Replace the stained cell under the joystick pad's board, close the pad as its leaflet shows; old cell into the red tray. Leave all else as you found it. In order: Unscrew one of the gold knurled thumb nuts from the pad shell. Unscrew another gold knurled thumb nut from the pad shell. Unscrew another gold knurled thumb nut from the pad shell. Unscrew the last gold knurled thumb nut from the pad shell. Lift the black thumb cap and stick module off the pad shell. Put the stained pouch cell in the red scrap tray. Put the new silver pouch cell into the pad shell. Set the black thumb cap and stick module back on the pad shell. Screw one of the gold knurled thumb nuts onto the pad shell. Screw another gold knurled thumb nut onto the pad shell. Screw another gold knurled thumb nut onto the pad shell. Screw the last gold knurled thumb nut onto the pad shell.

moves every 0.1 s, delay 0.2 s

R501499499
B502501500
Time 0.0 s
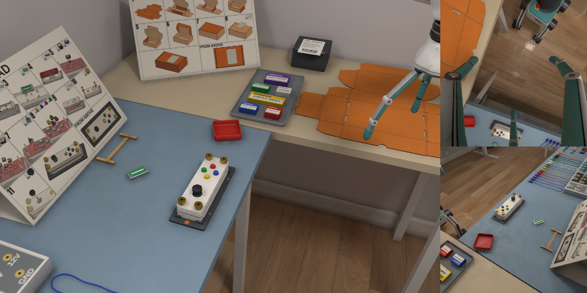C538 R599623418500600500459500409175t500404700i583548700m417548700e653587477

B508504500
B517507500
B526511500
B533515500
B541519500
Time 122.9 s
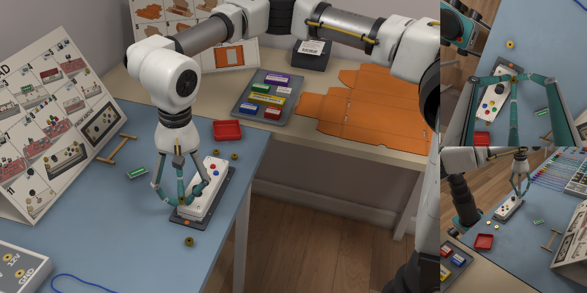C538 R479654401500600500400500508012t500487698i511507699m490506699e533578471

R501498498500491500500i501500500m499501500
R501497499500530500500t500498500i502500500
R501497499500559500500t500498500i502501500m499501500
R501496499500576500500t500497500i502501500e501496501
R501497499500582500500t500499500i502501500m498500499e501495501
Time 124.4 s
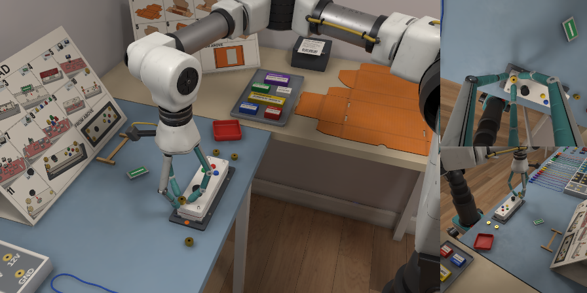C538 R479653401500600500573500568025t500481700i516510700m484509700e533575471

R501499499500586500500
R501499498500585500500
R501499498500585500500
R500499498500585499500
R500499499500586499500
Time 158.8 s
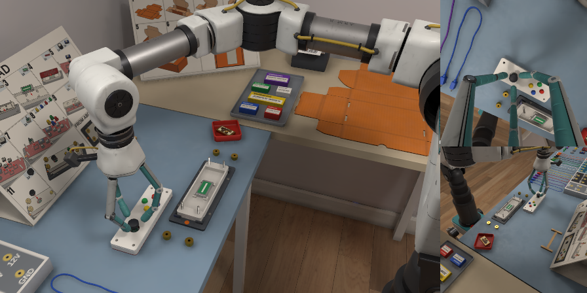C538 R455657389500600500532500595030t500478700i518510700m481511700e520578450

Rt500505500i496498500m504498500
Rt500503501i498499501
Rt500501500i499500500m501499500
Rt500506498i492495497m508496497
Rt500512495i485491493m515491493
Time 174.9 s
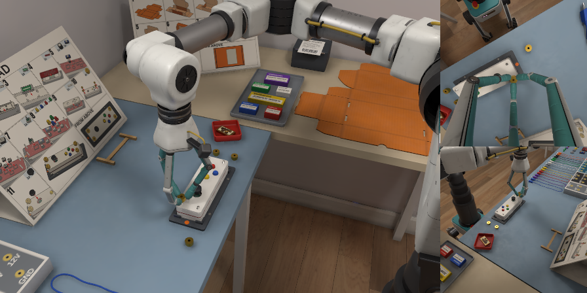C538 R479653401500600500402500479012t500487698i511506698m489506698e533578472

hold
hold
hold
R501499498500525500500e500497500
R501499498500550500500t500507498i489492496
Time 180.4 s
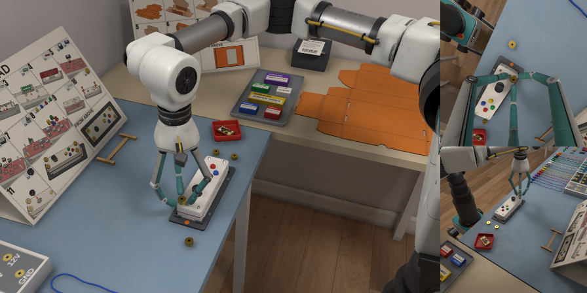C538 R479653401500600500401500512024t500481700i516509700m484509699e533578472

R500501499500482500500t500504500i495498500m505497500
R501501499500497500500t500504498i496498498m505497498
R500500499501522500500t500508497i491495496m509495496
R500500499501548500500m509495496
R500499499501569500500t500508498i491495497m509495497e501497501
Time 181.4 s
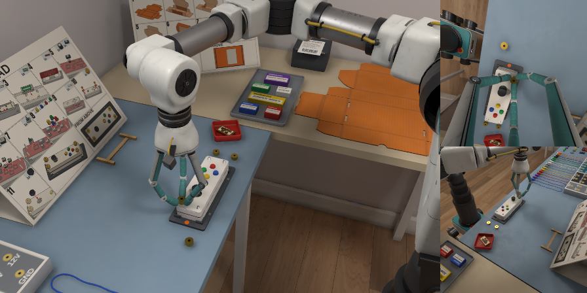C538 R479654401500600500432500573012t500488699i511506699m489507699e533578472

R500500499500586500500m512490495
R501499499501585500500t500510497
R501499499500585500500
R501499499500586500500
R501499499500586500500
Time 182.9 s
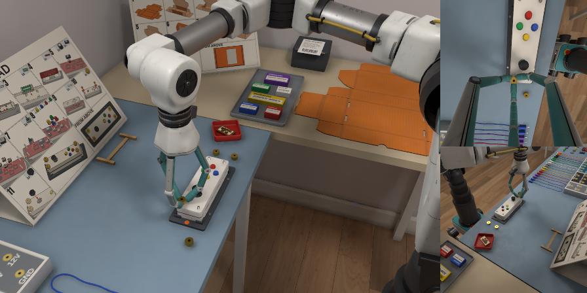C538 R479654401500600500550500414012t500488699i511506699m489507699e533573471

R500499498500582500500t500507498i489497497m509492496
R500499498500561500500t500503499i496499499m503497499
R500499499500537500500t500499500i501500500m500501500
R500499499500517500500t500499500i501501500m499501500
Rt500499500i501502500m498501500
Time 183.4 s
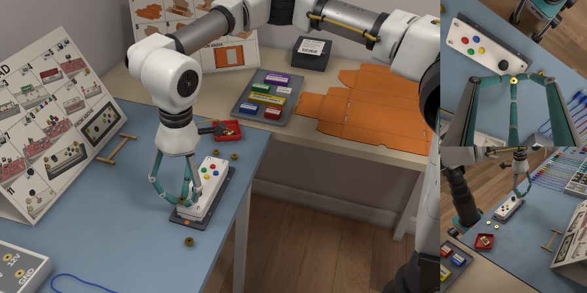C538 R479654401500600500460500408014t500487699i512505699m488507699e533572471

R500499499t500498500i501502500m497501500
Rt500497500i503502500m497501500
hold
Rt500497500i501501500
R501499499500496500500i500501500m499500500
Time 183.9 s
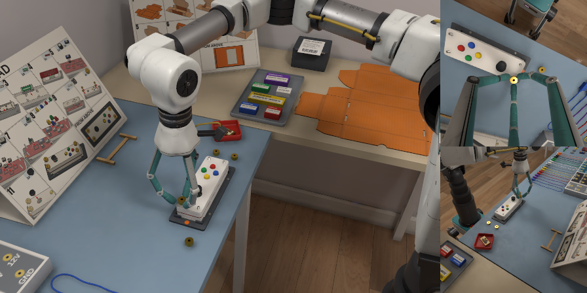C538 R479654401500600500455500411021t500484699i516508699m485509699e533571471

R501498499500475500500i500501500
R501497499500451500500
R500497499500431500500e500501500
R500497499500421500500
R500497499501417500500
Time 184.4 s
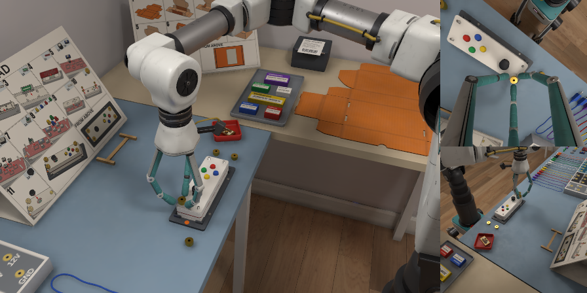C538 R479654401500600500491500400024t500482699i516509699m484509699e533572471

R501498498500415501500
R501498498500414501500
R501499499500414500500
R501499499500414500500
R500499499500415500500
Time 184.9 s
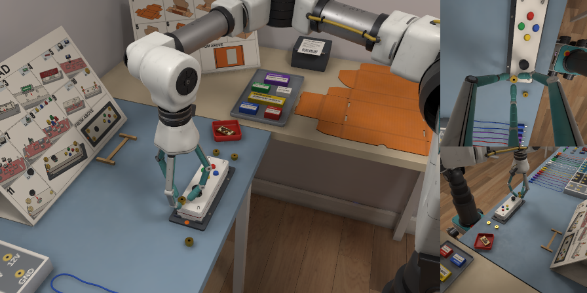C538 R479653401500600500585500447024t500482699i516509699m484509699e533574471

R500499499500415501500
R500499499500415501500e500502500
R501498499500415501500
R501498498500414500500
R501498499500414500500
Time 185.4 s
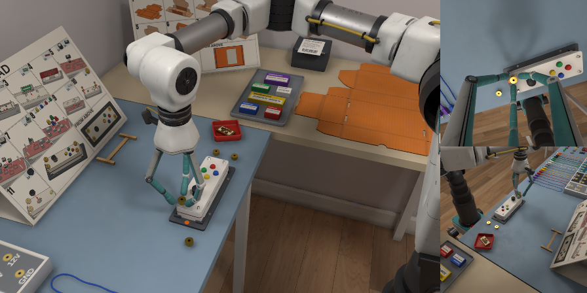C538 R479653401500600500585500553024t500482699i516509699m484509699e533575471

R501499499500414500500
R500499499500415501500
R500499499500415501500
R501499499500415500500
R501499499500415500500e500502500
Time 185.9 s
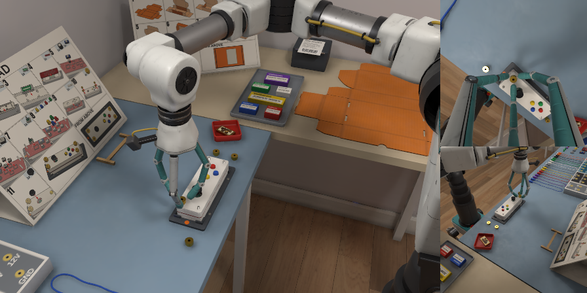C538 R479653401500600500489500599024t500482699i516509699m484509699e533577472

R500499499500415500500
R500499498500414500500
R500500498500414500500
R501501498500418500500t500502500i498499500m502499500
R501502499500439500500t500505500i496498500m504498500
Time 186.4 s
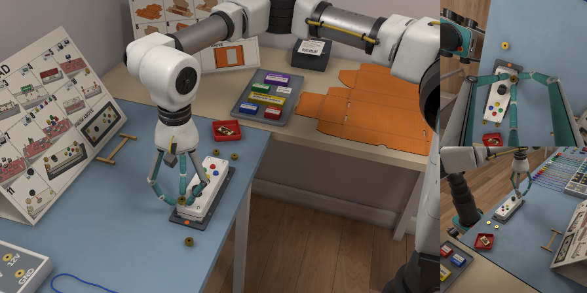C538 R479653401500600500406500534024t500482699i516509699m484509699e533578471

R501502499500463500500m504498500
R501502499500483500500t500505500i496498500m504498500
R500501499500497500500t500502499i497498499m503498499
R500500499500522500500t500506498i492495497m508495497
R500500499500548500500t500509496i488492495m513493495e500498500
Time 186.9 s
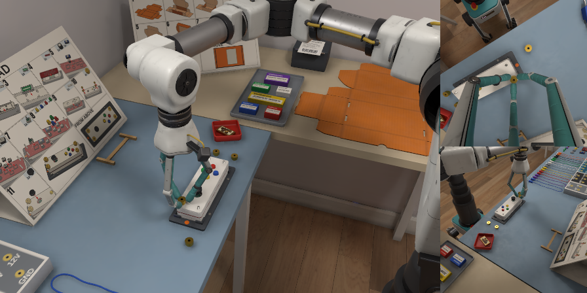C538 R479654401500600500402500481015t500487700i512507699m488507700e533579472

R501500499500569500500t500510497i487492495m513493495
R501499499501579500500i487494495
R501499498501583500500t500510497m511492495
R500499498500585500500
R500500498500586500500
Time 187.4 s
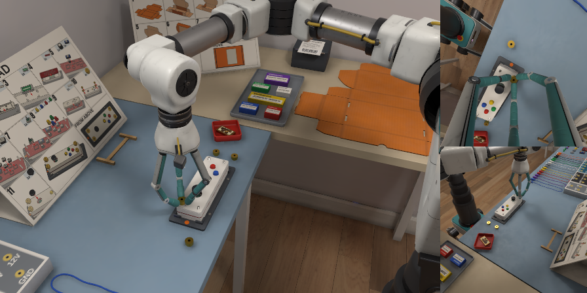C538 R479654401500600500417500556012t500488699i511506699m490507699e533578471

R500500499500586500500e501497501
R500500499500586500500
R500499499501585500500
R500499499501585500500
R500499499500585500500
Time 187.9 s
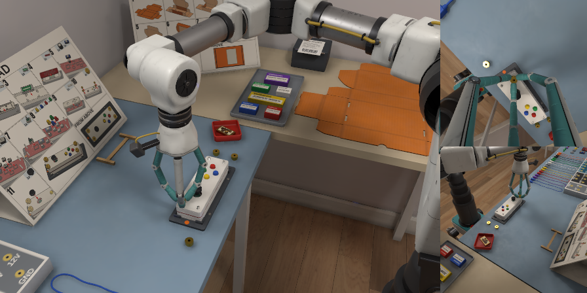C538 R479654401500600500515500599012t500488699i511507699m489506699e533577472

R500500499500586500500
R500500499500586500500
R501500499500586500500e500496500
R501500499501586500500
R501499499501586500500
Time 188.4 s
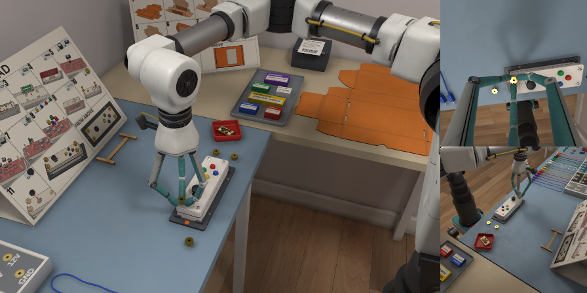C538 R479654401500600499595500530012t500488699i511507699m489506699e533576472

R501500499500586500500
R501499499500585500500
R501500499500585500500
R500499499500585500500e500495499
R500500499500586500500
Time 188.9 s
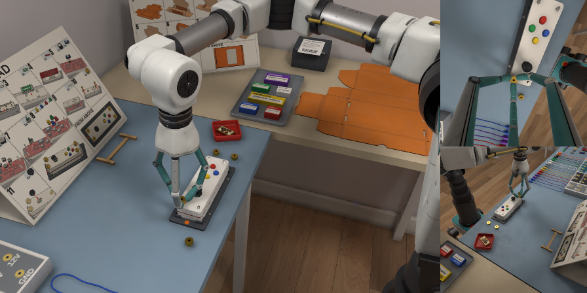C538 R479654401500600500569500427012t500488699i511507699m489506699e533575471

R500499499500586500500
R501500499500582500500t500507498i490495497m509495497
R501499499500561500500t500502499i497498499m503498499
R501498498500533500500t500499500i500501500m499500500
R501498498500492500500t500499500i501501500m499500500
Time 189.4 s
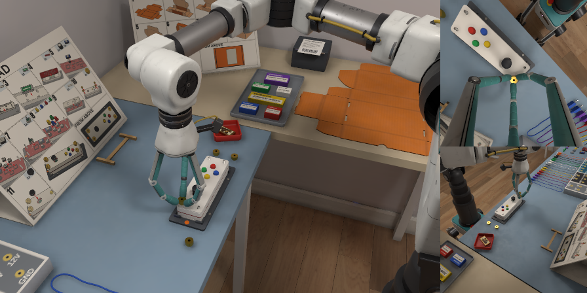C538 R479655401500600500469500405013t500488699i512507699m489506699e533573471

R500497498500458500500t500498500i501501500m498501500
R500497499500433500500t500498500i502501500m498501500
R500496499500421500500t500497500i502501500m498502500e501503502
R501498499500417500500t500498500e501504502
R501498499500415500500m498501500
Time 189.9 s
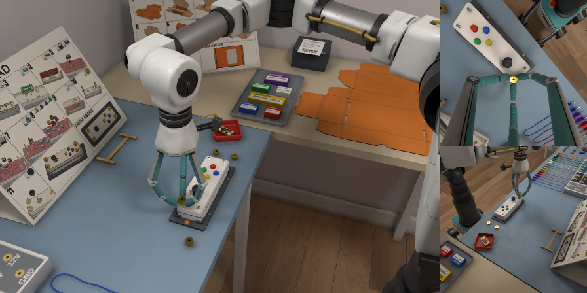C538 R479654401500600500512500401019t500484699i514508699m486507699e533573471

R501498499500415500500t500499500i501501500
R501499499500415500500m499501500
R500499499500415500500t500499500i501501500
R500499499500415501500e500503500
R500498499500414501500
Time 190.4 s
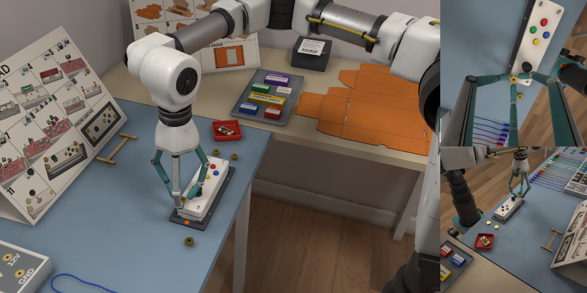C538 R479654401500600500594500467023t500482699i516509699m484509699e533575472

R501498498500414501500m499500500
R501499499500414500500
R501499499500415500500
R500499499500415500500
R500499498500415501500
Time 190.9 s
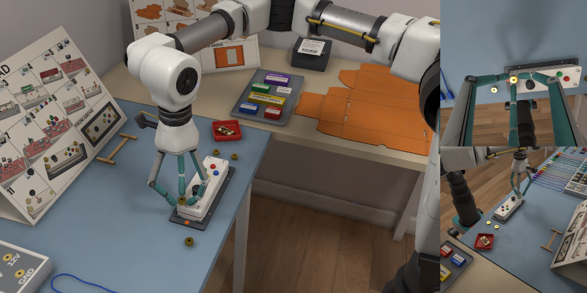C538 R479653401500600500563500578024t500482699i516510699m483509699e533576472

R500499498500415501500
R501499499500414501500e500501500
R501498499500414500500
R501498499500414500500
R500499499500415500500
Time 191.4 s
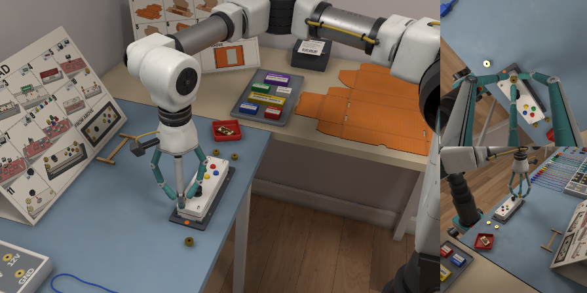C538 R479653401500600500467500595024t500482699i516510699m483509699e533577472

R500500499500415500500
R500501499500415500500
R501501499500418500500t500501500i498499500m502499500
R501502498500438500500t500503500i496498500m504498500
R501502498500462500500
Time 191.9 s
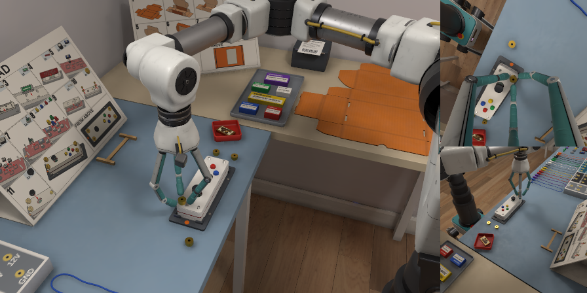C538 R479654401500600500401500513024t500482699i516509699m484509699e533579472

R501502498500482500500t500503500i496498500m504498500
Rt500503500i497498500m504498500
R500500499t500504500
Rt500501500i497498499m503498499
Rt500505498i492495497m508496497
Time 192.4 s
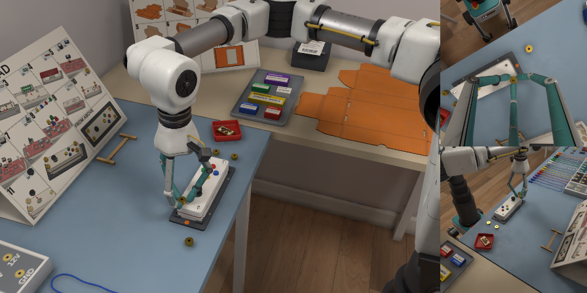C538 R479654401500600500402500479015t500486699i511507700m488507700e533580472

Rt500509496i487492494m513493494
Rt500510496
Ri487493495
R501499499500513501500t500505498i492496497m508496497
R501499499500537500500t500505499e501496501
R501499499501560500500
R501499499501576500500
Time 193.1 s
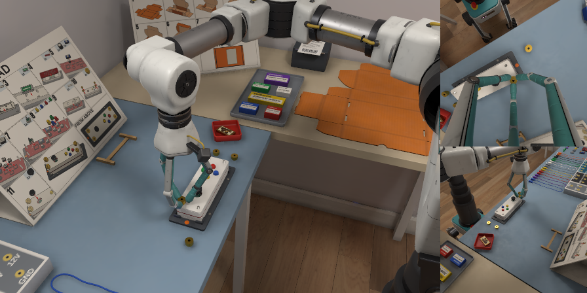C538 R479655401500600500401500490013t500487698i511506699m489507699e533579472

R501499499500582500500
R501499499500585500500t500506498i489497496m509493496
R500499499500585500500t500507498i487496496m510492496
R500499499500586500500t500508497i485496495m511491495
R500499499500586500500
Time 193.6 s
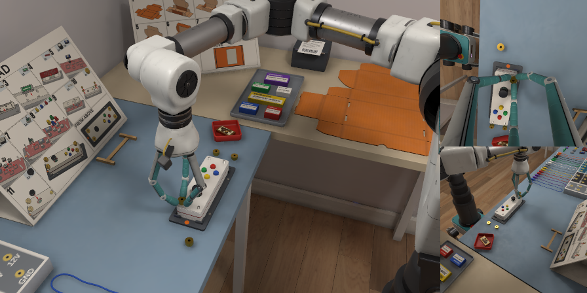C538 R479655401500600500440500580013t500487699i511505699m489507699e533578472

R501499499500586500500i487496495m512491495e501497501
R501499498500585500500
R501499498500585500500
R501499498500585500500
R501499499500586500500
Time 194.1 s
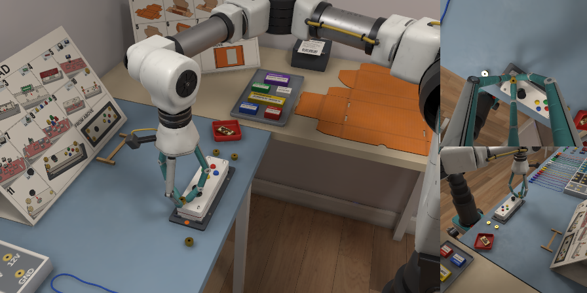C538 R479655401500600500556500583012t500487698i510506699m489506699e533577472

R501499499500586500500
R500499499500586500500e500497500
R500499498500586500500
R500499498500586499500
R500499498500586499500i486496496
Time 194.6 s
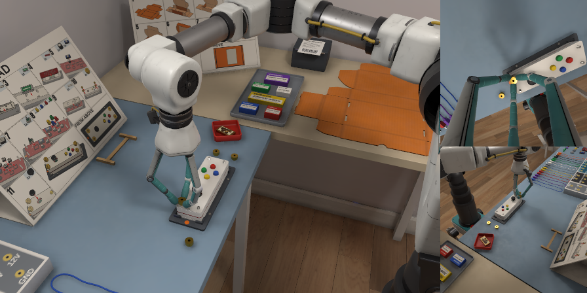C538 R479655401500600500600500497012t500487698i510506699m489506699e533576472

R500499498500585499500e500495499
R500499498500585500500
R500499499501585500500
R500499499501586500500
R500499499500586500500
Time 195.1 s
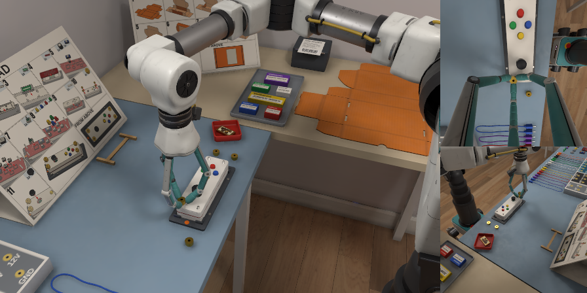C538 R479655401500600500541500409012t500487698i510506699m489506699e533574471

R500499499500573500500t500504499i493498498m506495498
R500499499500549500500t500499500i500499500m500500501
R500498499500513500500i501500500m499500500
R500497499500474500500t500498500i501501500m499501500
R501497499500444500500t500498500i501502500m498501500
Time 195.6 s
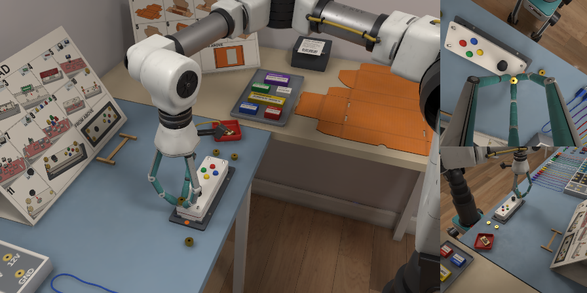C538 R479655401500600500460500408015t500486698i512506700m488507700e533574471

R501497499500426500500t500498500m498501500
R501497499500418500500t500499500e501503502
R501498499500416500500i502501500m498501500
R501498499500415500500t500499501i503502500
R500498499500415501500t500498501
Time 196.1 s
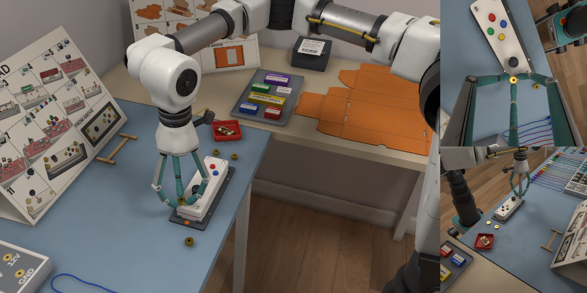C538 R479654401500600500544500410020t500484698i514508700m486508699e533575471

R500499499500414501500m499501500
R500499499500414501500
R501499498500414500500e500502500
R501499498500415500500
R501499498500415500500
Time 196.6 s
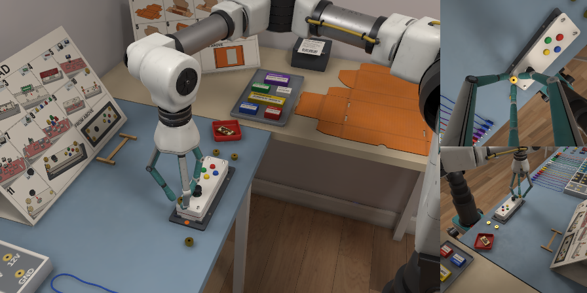C538 R479654401500600500600500500024t500482699i516510700m484509699e533576472

R501499499500415501500t500499500
R501499499500414501500
R500498499500414501500
R500498499500415500500
R500498499500415500500
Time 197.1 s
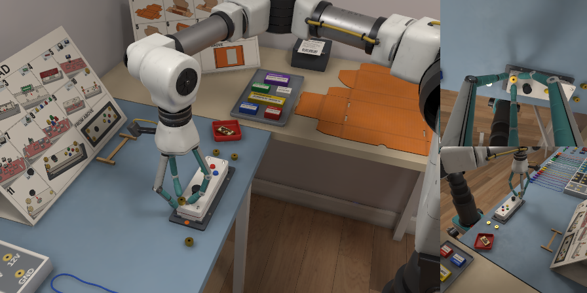C538 R479654401500600500543500590025t500481699i516510700m484509699e533577472

R501499499500415500500e500501500
R501499499500414500500
R501499499500414501500
R500499499500414501500
R500500499500415500500
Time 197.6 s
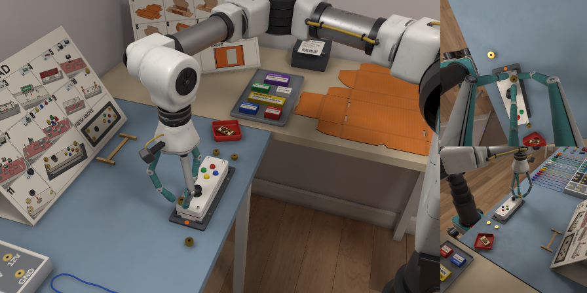C538 R479654401500600500438500578025t500481699i516510700m484509699e533578472

R501501499500415500500
R501502498500428500500t500505500i495497500m504497500
R501502498500451500500
R500501499500474500500t500505500m504497500
R500501499501488500500t500501499i498499499m501499499
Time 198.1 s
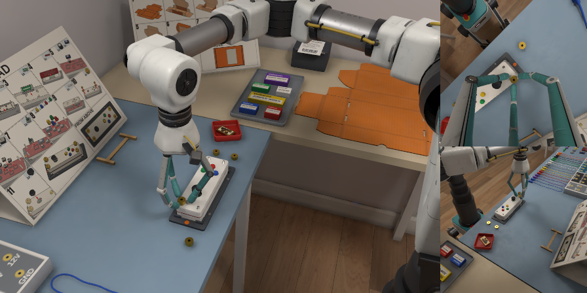C538 R479654401500600500401500489017t500485699i513508700m487507700e533580472

R500500499501508500500t500504498i493496497m506497497
R501500499500535500500t500506497i490494496m509495496e500498500
R501499499500560500500t500505499i492495497m507496498
R501499499500576500500t500505499i491495497m508495498
R501499499500582500500
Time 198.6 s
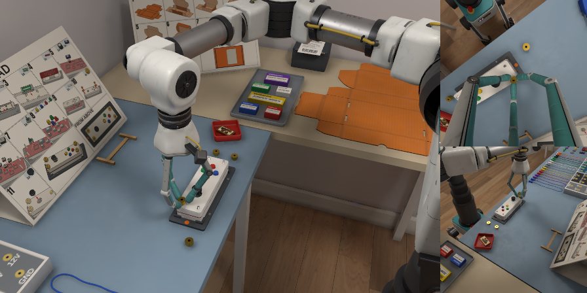C538 R479655401500600500400500506013t500487698i511506699m489506698e533579472

R501499498500584500500t500507498i489495496m508494497
R500499498500585500500t500508497i488495496m510493496
R500500498500586500500t500509497i487494495m511492495e500498500
R500500499500586500500
R500499499500586500500
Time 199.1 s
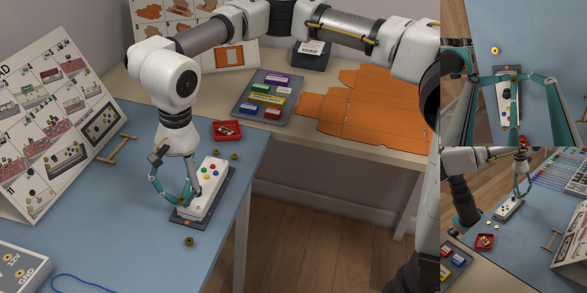C538 R479655401500600500460500591012t500487698i511507699m489506699e533579472

R500499499500586500500
R500499499500586500500
R500499499500585500500
R501499499501585500500
R500499499501585500500e500496500
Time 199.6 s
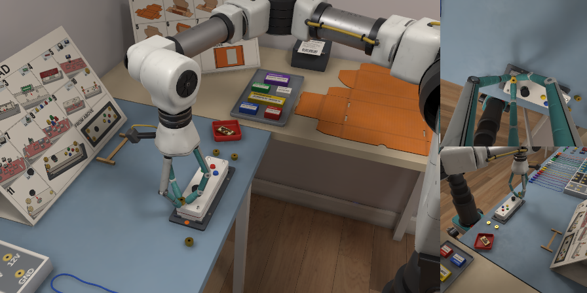C538 R479655401500600499565500576012t500487698i511507699m489506699e533578472

R500500499500586500500
R500500499500586500500
R501500499500586500500
R501499499500586499500
R500499499500586499500e500496499
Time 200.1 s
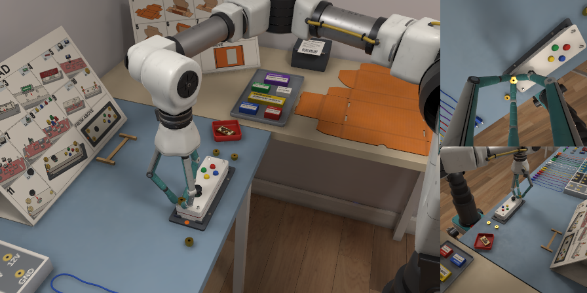C538 R479655401500600500597500475012t500487698i510507699m489506699e533577472

R500499499500586500500
R501499499500586500500
R501500499500585500500
R501500499500585500500
R501500499500572500500
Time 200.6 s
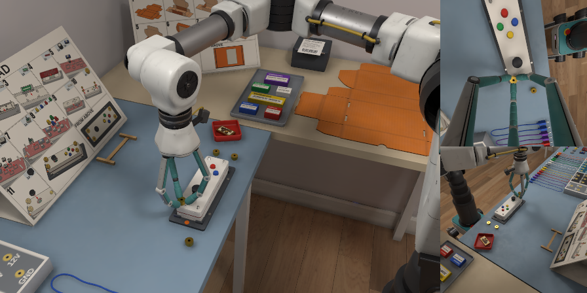C538 R479655401500600500519500402012t500487698i511507699m489506699e533575471

R501499499500549500500
hold
Rt500505498i491497497m507494497
hold
Rt500505499
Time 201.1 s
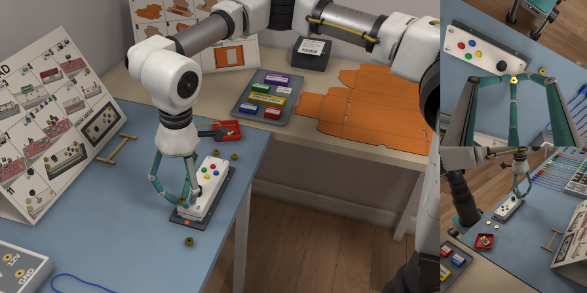C538 R479655401500600500456500410012t500487698i511506699m489506699e533575471

R500499498m507495497
Rt500502500i495498499m504498499
R500499498500499500500t500500499i500499500m500501500
R500498499500485500500t500499499i501501500m499501500
R501497499500462500500t500499500i501501500m498501500
R501496499500439500500t500498500i501502500m498501500e500500500
R501496499500424500500i501501500
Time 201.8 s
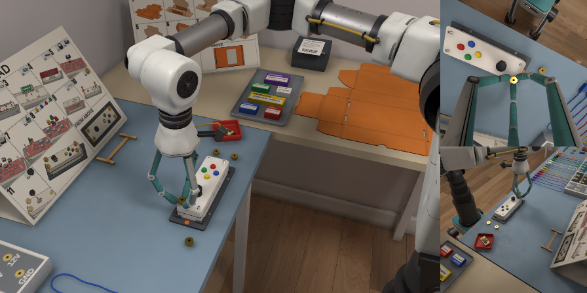C538 R479655401500600500462500408016t500486698i513507699m488506699e533575471

R501497499501418500500
R500498499501416500500i502501500m498501500
R500499499501415500500t500498501i502501500m498502500
R500500498500415500500
R501501498500428500500t500502501i496497500m504499501
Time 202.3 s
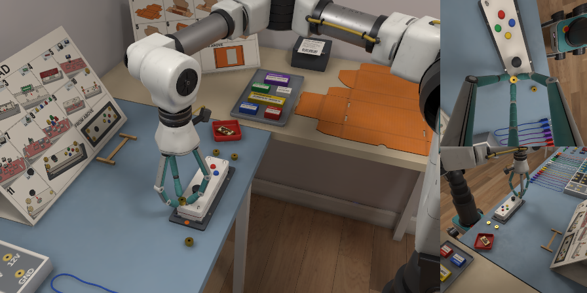C538 R479654401500600500555500417020t500484698i515509699m485507699e533576471

R501502498500453500500i496497500m503499500
Rt500504500m504498500
Rt500501500
R500500499500511500500t500504499i494496498m506496498
R500500499500537500500t500505498i492496497m507496497e501498501
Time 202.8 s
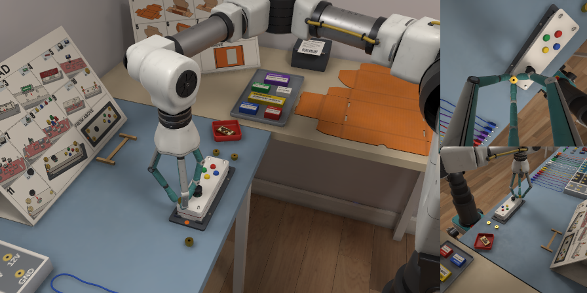C538 R479655401500600500597500475016t500486699i513507700m487507699e533577471

R500500499500561500500t500504499i493496498m506497498
R500500499500576500500t500505498i493496497m506496498
R501500499500568500500t500505498i491497497m507494497
R501500499500547500500i490498496m506493497
Ri489498496
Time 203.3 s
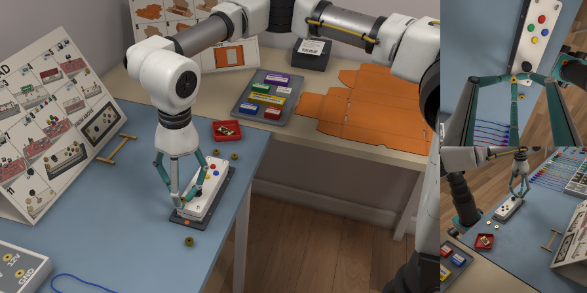C538 R479655401500600500567500426013t500487699i513505699m490508699e533576471

Ri489499497
hold
Rt500506498i489500497m506492497
Rm506491497
R500499499500503500500m507491497
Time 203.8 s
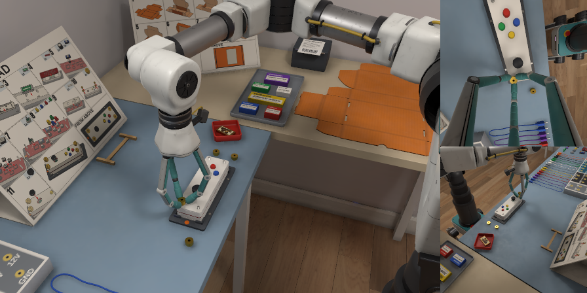C538 R479655401500600500542500409013t500487698i511505699m489507699e533576471

R500499499500515500500t500506498i489500497
R500499499500529500500i488500497m508490496
R500499499500540500500t500507498
R500499498501544500500i487501497
R500499498501534500500m508489496
Ri486501496m509488495
